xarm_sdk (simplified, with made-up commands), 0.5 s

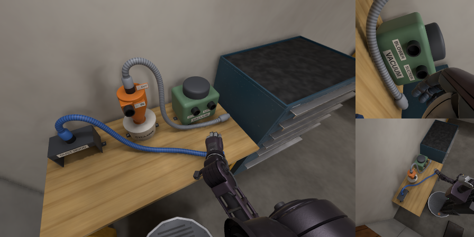R 387 -258 119, 26 -54 -80, 95 -2 32, 63, tips 13 2 105, 18 77 105, 3 77 105, -11 77 103, -23 77 91. Base. Head -15 50. Camera 124 -25 677, 62 -16 -77, -26 -97 0
arm.set_servo_cartesian([386.6, -258.2, 119.3, 158.0, 30.4, 77.4])
arm.set_gripper_position(661)
arm.move_thumb(13.0, 1.6, 104.6)
arm.move_index(17.8, 76.7, 105.3)
arm.move_middle(3.2, 77.1, 105.3)
arm.move_ring(-10.7, 77.3, 102.5)
arm.move_little(-23.2, 77.4, 90.9)
base.move(0.0, 0.0, 0.0)
head.move(-15.1, 49.9)

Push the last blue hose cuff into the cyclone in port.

arm.set_servo_cartesian([386.5, -256.7, 119.8, 157.9, 30.5, 77.4])
arm.set_gripper_position(664)
arm.move_thumb(13.2, 1.7, 104.7)
arm.move_index(17.8, 77.1, 105.4)
arm.move_middle(3.1, 77.4, 105.4)
arm.move_ring(-10.7, 78.0, 102.5)
arm.move_little(-23.2, 77.8, 90.7)
base.move(1.2, -9.8, -0.3)
